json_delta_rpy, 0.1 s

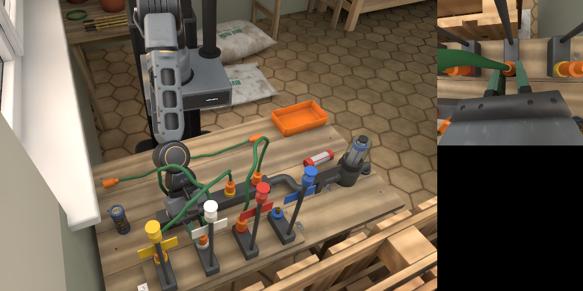R 699 -22 84, 65 20 -74, 30 -95 1, 22. Base. Camera 1049 -69 752, -66 17 -73, 23 97 1

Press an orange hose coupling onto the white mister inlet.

{"arm": {"grip": 0.00}}
